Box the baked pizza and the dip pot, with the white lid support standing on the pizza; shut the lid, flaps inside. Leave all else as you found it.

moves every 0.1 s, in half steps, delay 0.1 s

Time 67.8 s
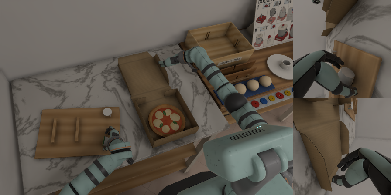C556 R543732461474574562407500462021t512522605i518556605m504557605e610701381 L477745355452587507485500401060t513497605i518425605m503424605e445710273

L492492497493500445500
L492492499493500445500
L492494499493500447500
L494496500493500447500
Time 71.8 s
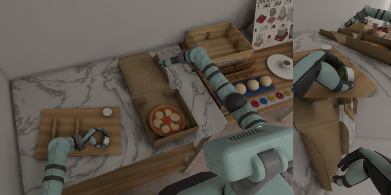C556 R543732461474574562407500462021t512522605i518556605m504557605e610701381 L475745355578562489486500401032t512484604i518441605m503440605e445712265

L503468499504504512500
L504466499509504524500
L505466498510506533500
L505466498511508535500
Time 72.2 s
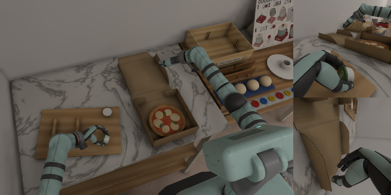C556 R543732461474574562407500462021t512522605i518556605m504557605e610701381 L475739355566574490482503402032t512484604i518441605m503440605e443705264

L506468500512508534500
L508468501510508533500
L511470504512508534500
L516472508512508534500
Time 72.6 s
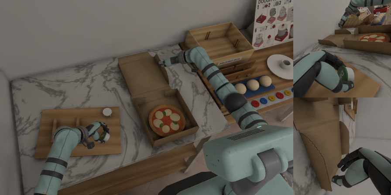C556 R543732461474574562407500462021t512522605i518556605m504557605e610701381 L475734355547588493476505403032t512484604i518441605m503440605e441700263

L525474515512508534500
L535478527512508534500
L548486540510508533500
L558492552511506531500
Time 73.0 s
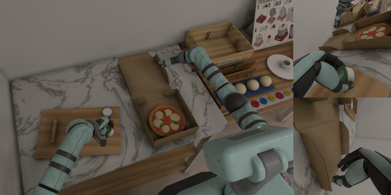C556 R543732461474574562407500462021t512522605i518556605m504557605e610701381 L482730362519598499467506406032t512484604i518441605m503440605e440695272

L565494558511506529500
L567496559509506529500
L567496559509506529500e537524597
L566496561511508529500
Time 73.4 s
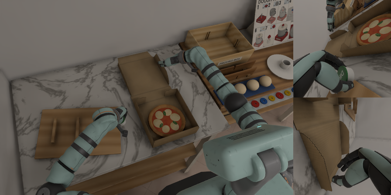C556 R543732461474574562407500462021t512522605i518556605m504557605e610701381 L495730376497600506462505408032t512484604i518441605m503440605e446699292

L567496559511508529500
L567496559511506529500
L567498559511506529500
L565498558509506529500t502490499
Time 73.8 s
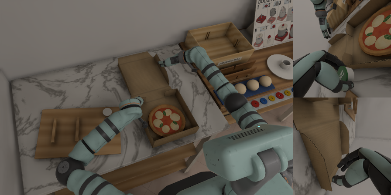C556 R543732461474574562407500462021t512522605i518556605m504557605e610701381 L509729390476596515456503410032t512484604i518441605m503440605e457701311

L558506552508506526500
L546520539508506520500
L528524522506504513500
L510512508
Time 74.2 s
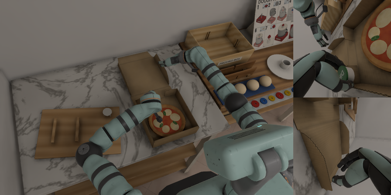C556 R543732461474574562407499462021t512522605i518556605m504557605e610701381 L519733399462590521453500412031t513484605i518440605m503440605e468702322

hold
hold
Lt500491498
hold
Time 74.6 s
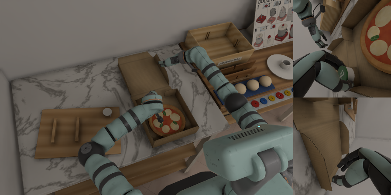C556 R543732461474574562407499462021t512522605i518556605m504557605e611701381 L519733400461590521453500412031t513484605i518440605m503440605e469703322

hold
L499496497
hold
hold
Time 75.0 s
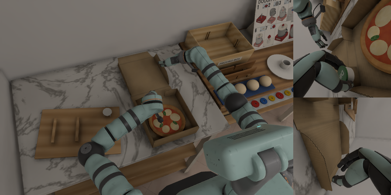C556 R543732461474574562407499462021t512522605i518556605m504557605e610701381 L518733400462590521453500412031t513484604i518440605m503440605e469703322

L499498496
hold
L501502498
L501526498
L499550497
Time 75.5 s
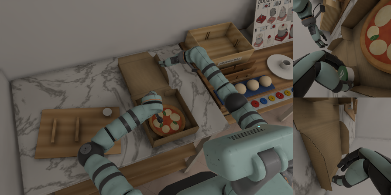C556 R543732461474574562407499462021t512522605i518556605m504557605e610701381 L518734400462590521453500412031t513484604i518440605m503440605e469704321

L499556497
L501550498
L501534498
L501522496
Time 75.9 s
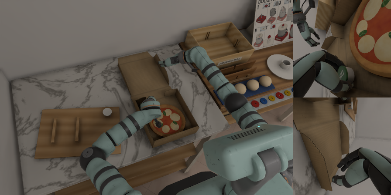C556 R543732461474574562407499462021t512522605i518556605m504557605e610701381 L518747400462590521453500412031t513484604i518440605m503440605e470710319

L501510496
hold
hold
Lt500493499i500505499
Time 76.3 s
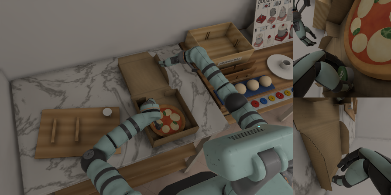C556 R543732461474574562407499462021t512522605i518556605m504557605e610701381 L518749399462590521453500412032t513484604i518440605m503440605e470711319

Lt500498500i500502500m500501500
Lt500501500i500499500m500499500
Lt500501500m500498500
Lt500502500i500498500m500498500
Lt500502500i500497500m500497500
Lt500505500i500493500m500494500
Lt500505500i500493500m500493500
Lt500503500
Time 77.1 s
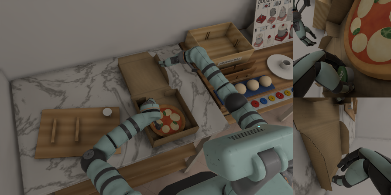C556 R543732461474574562407499462021t512522605i518556605m504557605e610701381 L518749399462590521453500412044t513490605i518433606m503433605e470711319

hold
L501494498
L504476495
L509452492
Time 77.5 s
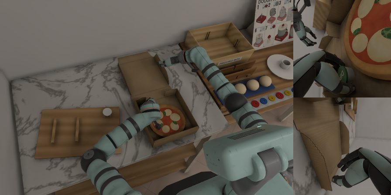C556 R543732461474574562407499462021t512522605i518556605m504557605e610701381 L518747399462590521453500412048t513491605i518431605m503430605e470710319

L514428490
L511414487498500499500
L478424484496492492500
L438444483493486483500
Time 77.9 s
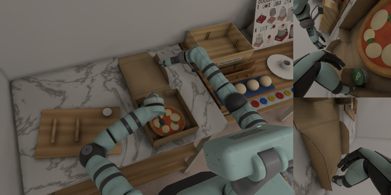C556 R543732461474574562407499462021t512522605i518556605m504557605e610701381 L520733397462590520453500412048t513491605i518431605m503430605e469705322

L410468484491482476500
L395482485493478472500
L391488486491478471500
L393492487490478473500
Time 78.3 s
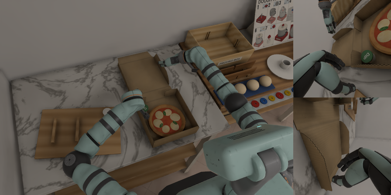C556 R543732461474574562407499462021t512522605i518556605m504557605e610701381 L500727394478597510467502406048t513491605i518431605m503430605e458700313

L394494487492478474500
L399500487492478474500
L425520489494484481500
L456538493495490490500
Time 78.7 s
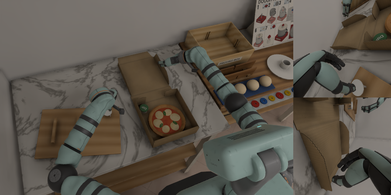C556 R543732461474574562407500462021t512522605i518556605m504557605e610701381 L477729391499600501483501401048t513491605i518431605m503430605e449699299

L482528496
hold
L503496499
hold
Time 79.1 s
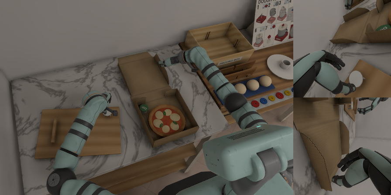C556 R543732461474574562407500462021t512522605i518556605m504557605e610701381 L474733391500600500485500401048t513491605i518431605m503430605e449701298

L501500498t500502500i500498500m500498500
L503520499t500504500i500496500m500496500
L503540499m500497500
L503542499
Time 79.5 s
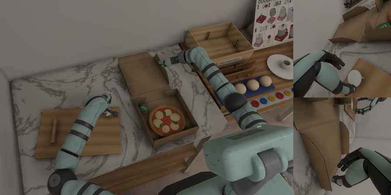C556 R543732461474574562407500462021t512522605i518556605m504557605e610701381 L474738391500600500486500401054t513494605i518428606m503427605e450703298

L501536498
L501532498
L503528497
L503516497
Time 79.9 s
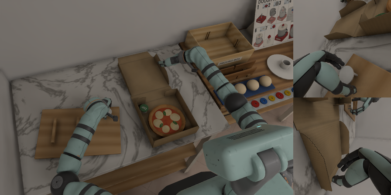C556 R543732461474574562407500462021t512522605i518556605m504557605e610701381 L474745391500600500485500401055t513494605i518427606m503427605e451707297

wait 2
L501496498
Lt500497500i500502500m500503500
Lt500495500i500508500m500505500
Lt500495500i500510500m500505500
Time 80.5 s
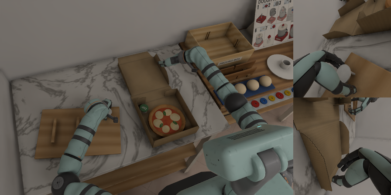C556 R543732461474574562407500462021t512522605i518556605m504557605e610701381 L474746391500600500485500401050t513492605i518430606m503430605e451708297

Lt500495500i500505500m500505500
Lt500496500i500503500m500505500
Lt500496500m500504500
Lt500501500m500501500
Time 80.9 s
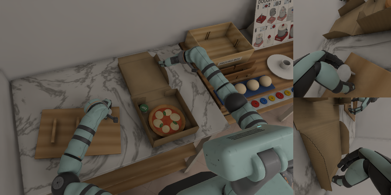C556 R543732461474574562407500462021t512522605i518556605m504557605e610701381 L474746391500600500485500401040t513488605i518436606m503435605e451708297

Lt500496500i500504500m500501500
Lt500498500i500501500
L503486499t500497500i500502500m500501500
L503474499t500499500i500498500
L501452498
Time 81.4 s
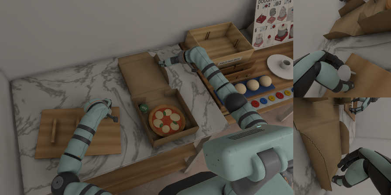C556 R543732461474574562407500462021t512522605i518556605m504557605e610701381 L474745391500600500486500401035t513485605i518438606m503437605e451707297

L507432498
L535430495
L566442493
L589466492
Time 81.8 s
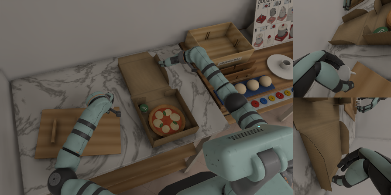C556 R543732461474574562407500462021t512522605i518556605m504557605e610701381 L479732390500600500486500401036t513485605i518437606m503437605e449701299

L600486492
L603496491
L604498491
L604498491
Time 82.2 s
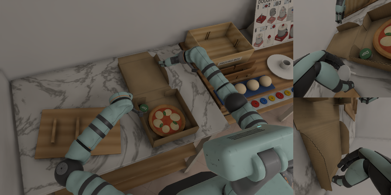C556 R543732461474574562407500462021t512522605i518556605m504557605e610701381 L501730389499600500486500401036t513485605i518436606m503437605e453700306

L604496491
L603496491
L603496489
L603496489e560510548
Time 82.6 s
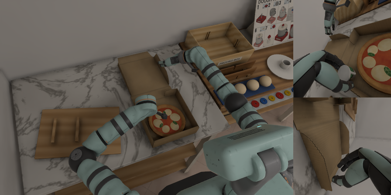C556 R543732461474574562407500462021t512522605i518556605m504557605e610701381 L527729387499600500486500401036t513485605i518436606m503437605e465701320

L601498490
L578512493
L553522495
L527514495
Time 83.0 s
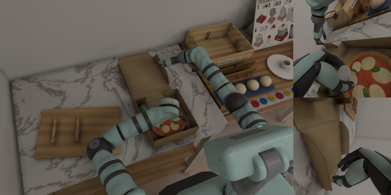C556 R543732461474574562407499462021t512522605i518556605m504557605e610701381 L544732386499600500486500401036t513485605i518436606m503437605e477704327

hold
L499498497
hold
hold
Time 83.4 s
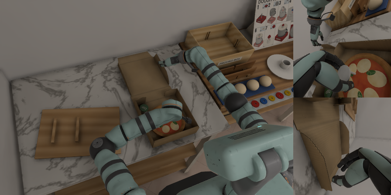C556 R543732461474574562407499462021t512522605i518556605m504557605e610701381 L545733386500600500485500401036t513485605i518436606m503437605e478704327

L501522496
L501546496
L499548496
L499538496
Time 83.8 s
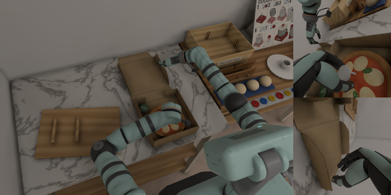C556 R543732461474574562407499462021t512522605i518556605m504557605e610701381 L545740386500600500486499401036t513485605i518436606m503437605e478707326

L501528498
L501520498
hold
L501500496
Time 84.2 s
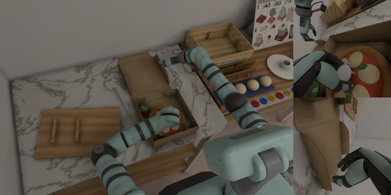C556 R543732461474574562407499462021t512522605i518556605m504557605e610701381 L545746386500600500485500401036t513485605i518436606m503437605e478712324

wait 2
L499496497t500503500i500498500m500497500
Lt500508500i500492500m500492500
Lt500509500i500491500m500491500
hold
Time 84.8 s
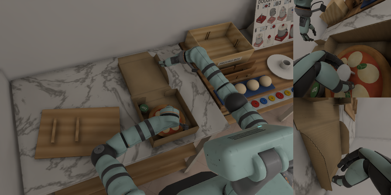C556 R543732461474574562407499462021t512522605i518556605m504557605e610701381 L545746385500600500485500401041t513487605i518434606m503434605e478712324

hold
hold
L501494498
L501476498
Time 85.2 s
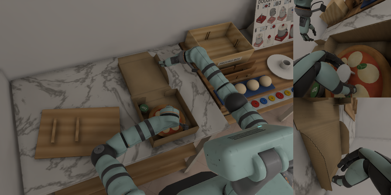C556 R543732461474574562407499462021t512522605i518556605m504557605e610701381 L545746385500600500485500401054t513494605i518427606m503427605e478712324

L501454498
L499432496
L504420489502504501500
L515438463507520504500
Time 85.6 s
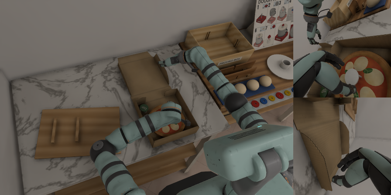C556 R543732461474574562407499462021t512522605i518556605m504557605e610701381 L546733385500600500484500401054t513494605i518427606m503427605e477705327

L527464433511538510500
L535486417513546513500
L537502409513550513500
L538508407513552513500
